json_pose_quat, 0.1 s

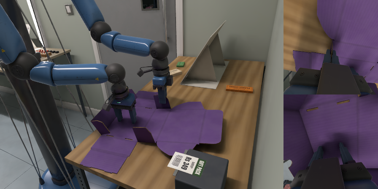R 434 -20 17, 0 13 -99, 100 4 0, 55. L 554 106 54, 1 0 -100, 4 -100 0, 7. Base. Camera 828 -641 513, -40 79 -47, 91 40 -10
{"right": {"position": [0.434, -0.020, 0.017], "rotation": [0.048, -0.692, -0.719, -0.046], "gripper": 0.055}, "left": {"position": [0.554, 0.106, 0.054], "rotation": [0.001, -1.000, -0.021, -0.004], "gripper": 0.007}, "base": [0.000, 0.000, 0.000]}

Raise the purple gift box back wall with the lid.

{"right": {"position": [0.433, -0.020, 0.009], "rotation": [0.050, -0.691, -0.719, -0.050]}, "left": {"position": [0.537, 0.105, 0.061], "rotation": [0.001, -0.996, -0.017, -0.091], "gripper": 0.004}}
